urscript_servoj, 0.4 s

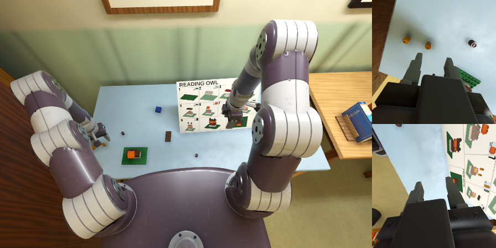R joints 9 28 28 109 1 15 -95, 388 -241 214, 0 0 -100, 100 -9 0, 49. L joints 29 72 -2 98 0 12 -11, 415 383 75, 0 0 -100, 30 -95 0, 49. Torso joints 783. Base. Camera 8 -6 921, 48 -5 -88, -10 -99 0
servoj([0.1629, 0.4822, 0.4800, 1.9089, 0.0179, 0.2674, -1.6627]) # right
rq_move(122) # right
servoj([0.5019, 1.2598, -0.0418, 1.7146, -0.0065, 0.2040, -0.1891]) # left
rq_move(123) # left
set_torso([0.783])
set_base([0.000, 0.000, 0.0000])

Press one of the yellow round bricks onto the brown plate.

servoj([0.5311, 1.3743, -0.0545, 1.5572, -0.0027, 0.2528, -0.6150]) # left
